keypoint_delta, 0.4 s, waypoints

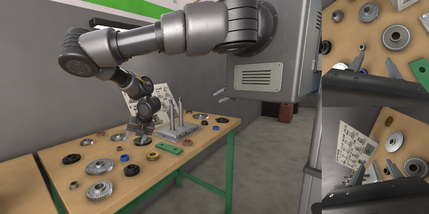R 365 192 1042, -78 47 41, 61 71 34, 62. L -138 300 690, -41 82 40, 91 36 20, 62. Base. Camera 358, -1 22 98, 100 6 0

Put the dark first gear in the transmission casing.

R441544480507547463507485525 L506510407474471539491500479 B500500500
